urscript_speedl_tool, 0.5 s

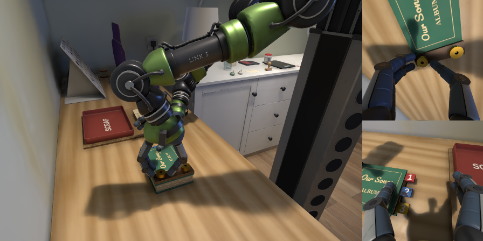R -98 371 588, -69 56 -46, -60 -9 80, 120, tips 0 -69 146, 12 68 147, -12 68 147. L -43 359 409, -8 100 0, 100 8 -2, 30, tips 0 24 146, 12 -23 147, -12 -23 146. Base. Camera 423, 1 47 88, 100 -2 0

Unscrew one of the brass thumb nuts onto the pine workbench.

speedl(in_tool([0.000, 0.000, 0.000, 0.00, 0.00, 0.00]), a=5) # right
rq_move(20) # right
set_thumb([0.000, 0.000, 0.000]) # right
set_index([0.000, 0.000, 0.000]) # right
set_middle([0.000, 0.000, 0.000]) # right
speedl(in_tool([-0.004, -0.002, -0.001, 0.01, 0.15, 2.03]), a=5) # left
rq_move(196) # left
set_thumb([0.000, 0.000, 0.000]) # left
set_index([0.000, 0.000, 0.000]) # left
set_middle([0.000, 0.000, 0.000]) # left
set_base([0.000, 0.000, 0.000])
